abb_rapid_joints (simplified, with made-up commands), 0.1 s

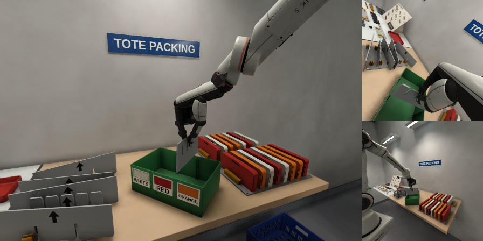R joints 7 6 123 46 20 -74, 627 0 201, 10 -2 -99, 96 27 9, 0, tips 22 56 176, 24 75 178, 9 64 89, -15 61 79, -31 60 72. Torso joints 542. Base. Camera 220 375 395, 74 -63 -24, -64 -77 2
MoveAbsJ [7.1,5.9,122.5,46.2,19.7,-73.8], v10, fine, tool0;
g_MoveTo 0.0;
Set_thumb [21.7,56.3,175.6];
Set_index [24.5,75.3,177.7];
Set_middle [9.0,63.7,89.3];
Set_ring [-14.6,61.2,79.2];
Set_little [-31.2,59.8,71.9];
Set_torso [541.6];
Set_base [0.0,0.0,0.0];

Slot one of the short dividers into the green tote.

g_MoveTo 0.1;
Set_thumb [24.1,70.2,170.7];
Set_index [26.4,60.4,171.7];
Set_middle [9.0,63.7,89.2];
Set_ring [-15.0,61.7,78.8];
Set_little [-30.2,59.0,72.7];
